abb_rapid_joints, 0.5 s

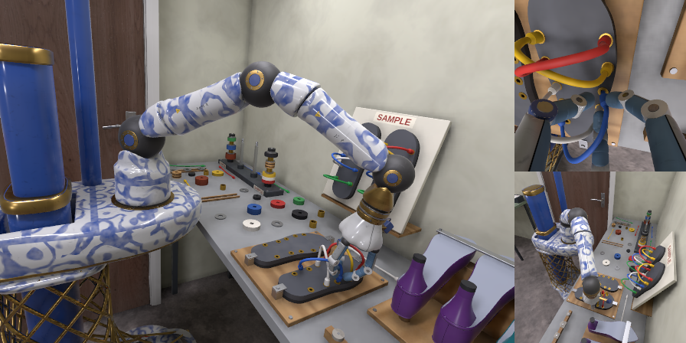R joints 43 57 -13 66 13 72 61, 414 -403 66, -12 19 -97, -48 -87 -12, 16, tips 0 -16 146, 14 8 146, -14 8 146. Torso joints 533. Base. Camera -55 -769 451, 50 82 -29, 86 -49 9
MoveAbsJ [43.0,56.5,-12.5,66.2,12.7,71.6,61.4], vmax, fine, tool0;
g_MoveTo 16.0;
Set_thumb [0.0,-15.8,146.5];
Set_index [14.0,8.0,146.4];
Set_middle [-13.8,8.3,146.4];
Set_torso [533.3];
Set_base [0.0,0.0,0.0];

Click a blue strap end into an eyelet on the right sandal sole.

MoveAbsJ [42.8,53.7,-13.0,65.4,12.3,75.3,61.7], vmax, fine, tool0;
g_MoveTo 20.9;
Set_thumb [0.0,-18.8,146.5];
Set_index [15.9,9.0,146.4];
Set_middle [-15.8,9.3,146.4];
Set_base [-0.1,0.0,0.0];
